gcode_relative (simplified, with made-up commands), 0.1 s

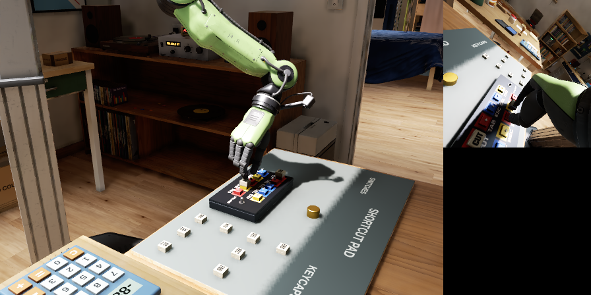R 313 -483 66, -6 7 -100, -89 -46 3, 10, tips 15 28 125, 15 62 124, 7 43 74, -10 40 66. Base. Camera -91 -1170 445, 41 83 -37, 90 -44 0

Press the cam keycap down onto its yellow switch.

G91 G1 X1.3 Y-0.1 Z1.5 A0.2 B0.6 C0.2 S15.8
